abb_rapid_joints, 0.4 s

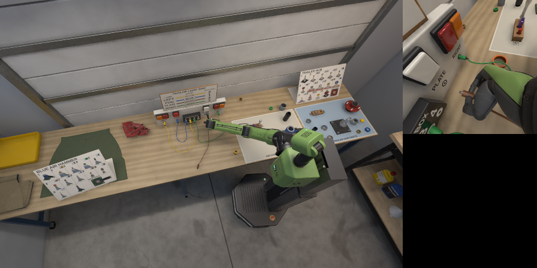R joints 25 35 79 -106 165, 500 -539 61, 51 -43 -74, -86 -27 -43, 3, tips 19 32 107, 19 55 109, 7 45 63, -10 43 56. Torso joints 670. Base. Camera 600 365 1600, -3 -46 -89, -100 6 0
MoveAbsJ [24.6,35.0,78.8,-105.6,165.2], vmax, fine, tool0;
g_MoveTo 3.1;
Set_thumb [18.6,31.7,107.4];
Set_index [18.6,54.6,109.0];
Set_middle [6.8,45.1,62.7];
Set_ring [-10.1,42.8,55.9];
Set_torso [670.3];
Set_base [0.0,0.0,0.0];

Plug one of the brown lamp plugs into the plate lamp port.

MoveAbsJ [30.0,34.8,65.1,-103.1,165.4], vmax, fine, tool0;
g_MoveTo 0.0;
Set_thumb [17.6,40.2,101.4];
Set_index [22.1,38.1,96.5];
Set_middle [6.8,45.1,62.8];
Set_ring [-10.1,43.5,55.2];
